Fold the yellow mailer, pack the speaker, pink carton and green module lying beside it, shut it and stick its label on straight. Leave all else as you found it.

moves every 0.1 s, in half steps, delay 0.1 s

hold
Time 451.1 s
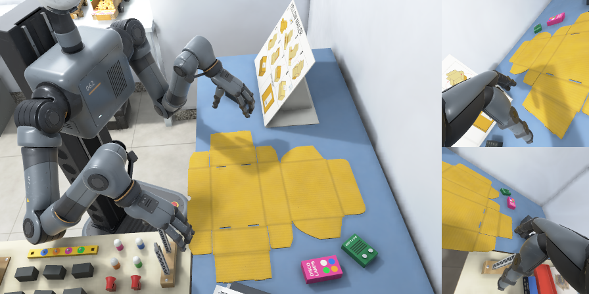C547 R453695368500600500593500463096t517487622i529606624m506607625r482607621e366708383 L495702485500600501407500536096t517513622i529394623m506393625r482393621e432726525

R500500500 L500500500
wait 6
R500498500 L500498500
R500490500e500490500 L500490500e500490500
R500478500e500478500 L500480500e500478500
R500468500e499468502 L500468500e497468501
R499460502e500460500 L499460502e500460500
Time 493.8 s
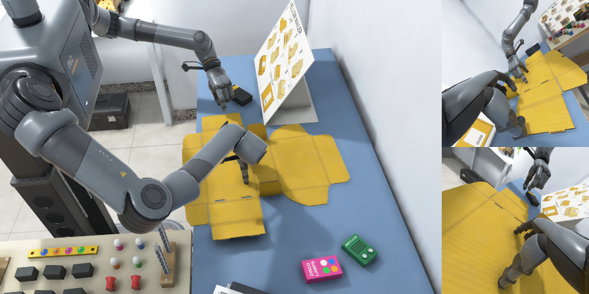C547 R504727443500600502497499600068t517489622i529603624m506544575r487540567e453650355 L486717506518591463462541583038t517491614i527417616m506456575r487460567e389656552

L504514506
hold
hold
L506520501
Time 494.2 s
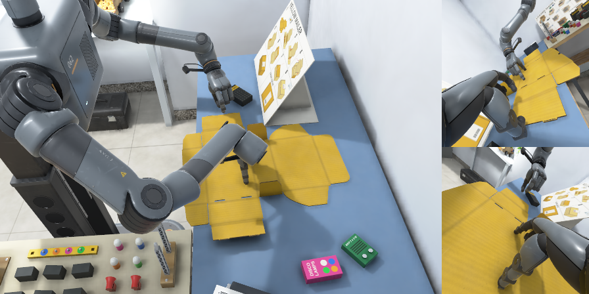C547 R504727443500600501497499600068t517489622i529603624m506544575r487540567e453650355 L486718507517591463463541583038t517491614i527417616m506456575r487460567e389656552

Rt501518504 L506538501
L504542500
L505534498
L506520487
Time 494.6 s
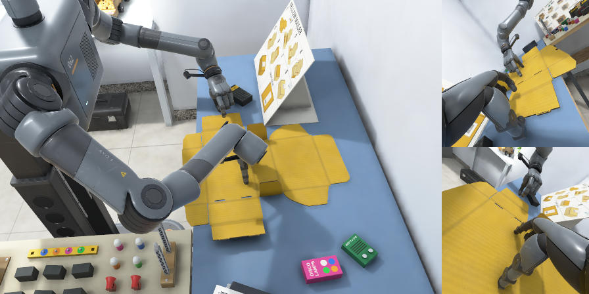C547 R504727443500600501497499600068t517489622i529603624m506544575r487540567e453650355 L486726507517591463463541583038t517491614i527417616m506456575r487460567e391660549

L507506477
L505504480
hold
Lt501498500
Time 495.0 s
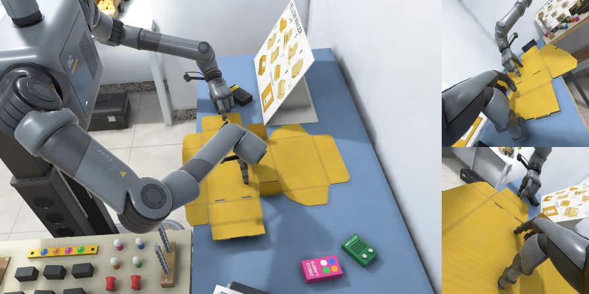C547 R504727443500600502497498600068t517489622i529602624m506544575r487540567e453650355 L486726504517592464462540584039t516492614i527417616m506456575r487460567e391660549

hold
Lt502498500
L506496492t502497500
L505482489
L506466483
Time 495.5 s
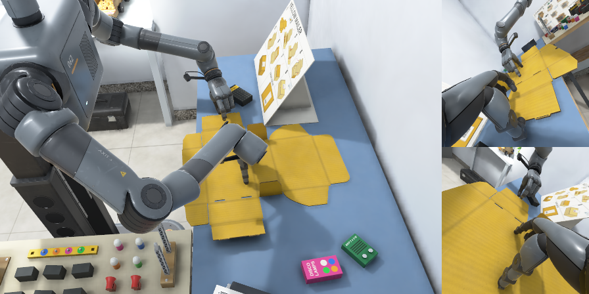C547 R504727443500600502497498600068t517488622i529602624m506544575r487540567e453650355 L486724504517592464462540584040t516493615i527417616m506456575r487460567e390659550

L506456474t502496499e497482514
L508454462t503494499
L508456453
L509466446t503493498
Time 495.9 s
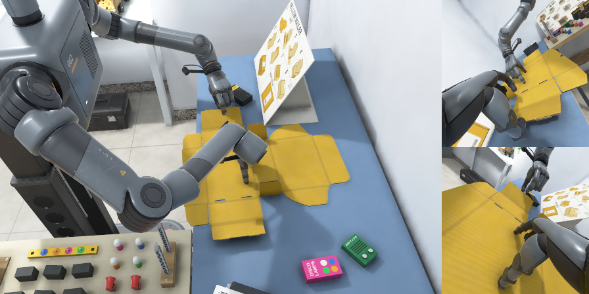C547 R504727444500600502497498600068t517489622i529602625m506544575r487540567e453650355 L486715500517592465463539584040t516493615i527417616m506456575r487460567e390656552

L509480451
L506492479t503496499
Rt502517504 L504498513t502499500
L502506541t502500501
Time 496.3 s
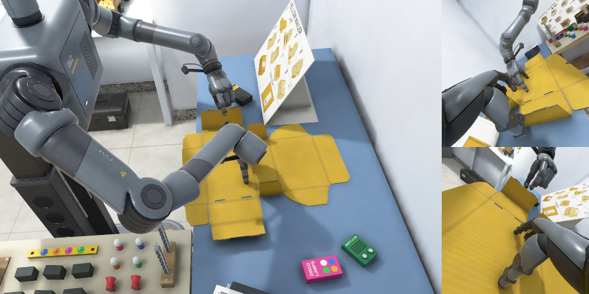C547 R504727443500600502497498600067t517489623i529602624m506544575r487540567e453650355 L487710495517592464463540584034t518487613i527417616m506456575r487460567e390654554

L499512551
R498532495 L500510536t500501501
L504504513t499502501
Rt502516504 Lt498502500
